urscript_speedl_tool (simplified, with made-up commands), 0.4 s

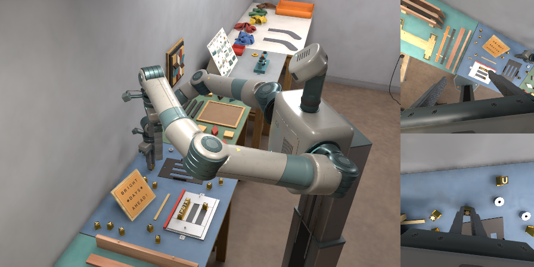R -221 1329 1602, 0 100 0, 52 0 85, 19. L -133 815 1095, 0 100 0, -26 0 96, 128. Base. Camera 1359, 2 57 82, 100 -3 0

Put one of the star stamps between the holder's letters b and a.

right: speedl(in_tool([-0.047, -0.016, -0.098, 0.00, 0.00, 0.18]), a=5)
right: rq_move(254)
left: speedl(in_tool([-0.001, 0.000, 0.000, 0.00, 0.00, 0.00]), a=5)
left: rq_move(0)
set_base([0.000, 0.000, 0.000])
